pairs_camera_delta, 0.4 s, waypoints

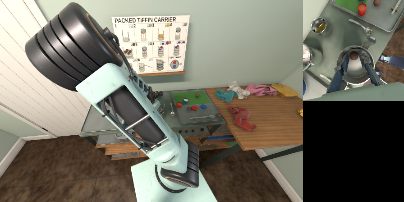R 33 73 747, 24 40 89, 77 47 -42, 38. Base. Head -20 48. Camera 688, 0 -67 -74

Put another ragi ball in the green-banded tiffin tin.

position x=-1 y=-7 z=-9 rotation rx=+0.0 ry=-0.3 rz=+0.0 grip=+1
